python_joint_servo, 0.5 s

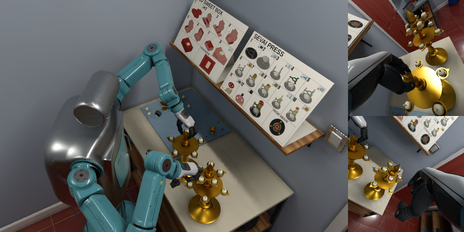R joints 89 52 -43 123 83 -99 38, 428 -203 418, 0 0 -100, 90 44 0, 31, tips 16 15 107, 16 78 107, 6 43 74. L joints 122 52 -107 133 73 -61 60, 421 135 301, -1 1 -100, -88 47 1, 25, tips 17 -27 124, 24 -67 125, 6 -67 125. Torso joints 325. Base. Camera 420 -787 1347, -4 70 -71, 100 5 -1
right.servo_j([1.553, 0.910, -0.748, 2.146, 1.455, -1.735, 0.670])
right.gripper.move(0.031)
right.move_thumb(0.016, 0.015, 0.107)
right.move_index(0.016, 0.078, 0.107)
right.move_middle(0.006, 0.043, 0.074)
left.servo_j([2.136, 0.904, -1.869, 2.317, 1.270, -1.059, 1.046])
left.gripper.move(0.025)
left.move_thumb(0.017, -0.027, 0.124)
left.move_index(0.024, -0.067, 0.125)
left.move_middle(0.006, -0.067, 0.125)
torso.move(0.325)
base.move(0.000, 0.000, 0.000)

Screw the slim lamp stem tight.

right.servo_j([1.553, 0.909, -0.749, 2.145, 1.454, -1.736, 0.669])
right.gripper.move(0.030)
left.servo_j([1.960, 0.947, -1.732, 2.018, 1.962, -0.950, -0.375])
left.gripper.move(0.010)
left.move_thumb(0.015, -0.037, 0.122)
left.move_index(0.023, -0.060, 0.124)
left.move_middle(0.006, -0.060, 0.123)
